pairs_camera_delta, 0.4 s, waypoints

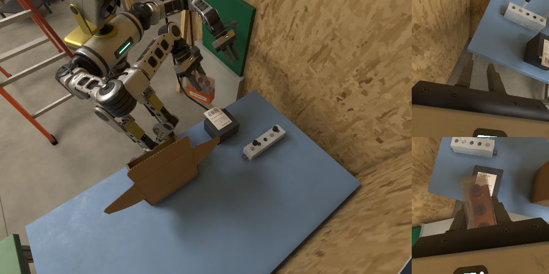R -15 -209 785, 51 66 56, -49 75 -44, 44. L 140 -376 968, 54 77 34, -68 64 -36, 29. Base. Camera 1656, -1 -50 -86

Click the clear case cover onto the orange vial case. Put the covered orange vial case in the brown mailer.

R: position x=+0 y=+0 z=+0 grip=-10 | L: position x=+0 y=+0 z=+0 | base forward=-9 left=+0 turn_left=-0.4
